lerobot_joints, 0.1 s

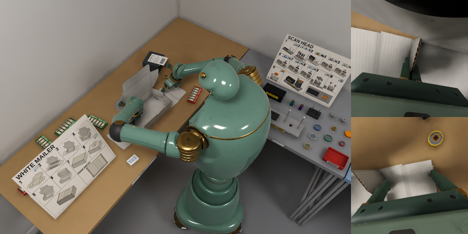R joints 55 41 -66 101 68 -87 83, 531 -199 887, 41 7 -91, -2 -100 -9, 108. L joints 91 25 -115 88 91 -68 89, 531 128 877, 24 -1 -97, -3 -100 0, 2. Torso joints 366. Base. Camera -291 766 2301, 37 -46 -81, -78 -62 0
{"right_j1.pos": 54.8, "right_j2.pos": 41.3, "right_j3.pos": -66.1, "right_j4.pos": 100.8, "right_j5.pos": 68.2, "right_j6.pos": -86.6, "right_j7.pos": 83.1, "right_grip.pos": 98, "left_j1.pos": 91.4, "left_j2.pos": 24.9, "left_j3.pos": -115.2, "left_j4.pos": 88.2, "left_j5.pos": 90.7, "left_j6.pos": -67.5, "left_j7.pos": 88.8, "left_grip.pos": 2, "t1.pos": 365.8, "forward.pos": 0.0, "left.pos": 0.0, "turn_left.pos": 0.0}

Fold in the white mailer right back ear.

{"right_j1.pos": 55.8, "right_j2.pos": 36.1, "right_j3.pos": -68.5, "right_j4.pos": 102.4, "right_j5.pos": 67.1, "right_j6.pos": -94.4, "right_j7.pos": 91.3, "right_grip.pos": 98, "left_j1.pos": 90.7, "left_j2.pos": 24.7, "left_j3.pos": -115.2, "left_j4.pos": 87.4, "left_j5.pos": 90.7, "left_j6.pos": -66.9, "left_j7.pos": 87.9, "left_grip.pos": 0, "t1.pos": 365.4, "forward.pos": 0.0, "left.pos": 0.0, "turn_left.pos": 0.0}
